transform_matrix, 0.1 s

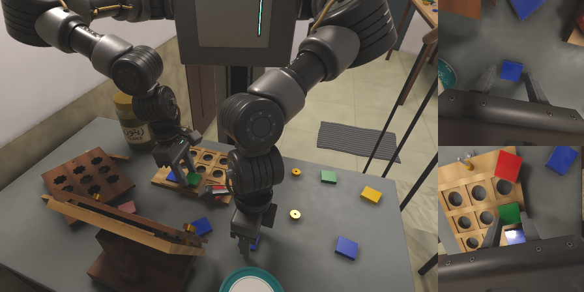R 487 -74 40, 5 24 -97, 98 -19 0, 37. L 627 98 22, 0 0 -100, -98 20 0, 56. Base. Camera 913 101 517, -75 -15 -65, -17 98 -4
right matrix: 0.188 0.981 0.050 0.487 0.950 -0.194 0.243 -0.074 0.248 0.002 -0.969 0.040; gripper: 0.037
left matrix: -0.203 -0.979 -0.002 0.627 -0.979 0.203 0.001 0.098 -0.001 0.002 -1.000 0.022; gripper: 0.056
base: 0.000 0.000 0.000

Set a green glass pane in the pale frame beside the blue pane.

right matrix: 0.187 0.981 0.051 0.487 0.950 -0.194 0.243 -0.074 0.249 0.003 -0.969 0.034; gripper: 0.027
left matrix: -0.203 -0.979 0.000 0.627 -0.979 0.203 0.000 0.098 0.000 0.000 -1.000 0.017
